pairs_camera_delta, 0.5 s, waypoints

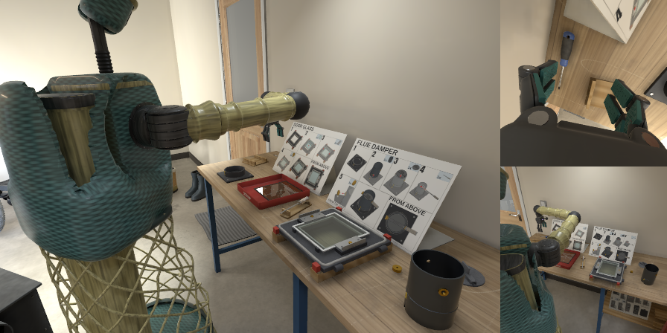R 141 -176 1692, 17 90 40, -84 34 -41, 90. Base. Camera 568, -6 -94 -33

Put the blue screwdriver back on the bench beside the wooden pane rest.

position x=-6 y=-5 z=-3 rotation rx=+0.1 ry=-0.1 rz=+0.2 | base forward=+0 left=+0 turn_left=+0.0
